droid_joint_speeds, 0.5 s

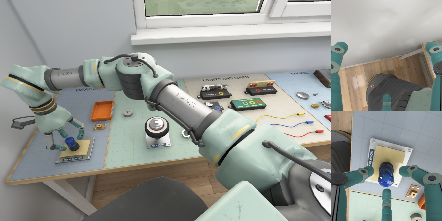R joints 93 -3 -96 62 -118 104 -107, 554 68 69, 0 0 -100, 76 -65 0, 51, tips 0 -34 146, 29 17 146, -29 17 146. L joints 153 0 20 133 -6 124 145, 45 385 410, 52 34 -78, 85 -17 49, 142, tips 0 82 147, 71 -41 147, -71 -41 147. Torso joints 245. Base. Head -33 44. Camera 94 -44 523, 61 -39 -69, -54 -84 0

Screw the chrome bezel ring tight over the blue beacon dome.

[0.18, 0.46, 0.17, 0.77, -0.05, -0.07, 0.35, 0.60, 0.000, 0.000, 0.000, 0.000, 0.000, 0.000, 0.000, 0.000, 0.000, 0.00, -0.01, 0.00, 0.00, 0.00, 0.00, 0.00, 0.00, 0.000, 0.000, 0.000, 0.000, 0.000, 0.000, 0.000, 0.000, 0.000, 0.000, 0.000, 0.000, 0.000, 0.00, 0.00]
